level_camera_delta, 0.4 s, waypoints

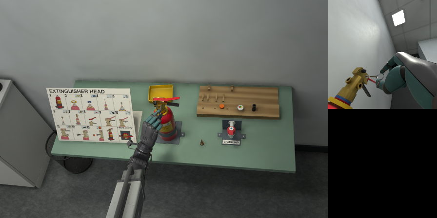R -213 1252 792, 60 -1 80, 0 -100 -1, 4, tips 15 32 122, 16 67 123, 7 34 80, -8 29 72, -17 31 64. Base. Camera 1557, -13 83 54, 99 15 0

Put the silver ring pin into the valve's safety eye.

R503501515505502502496t501505498i501495499m500500500r500500499l500500501 B500500500
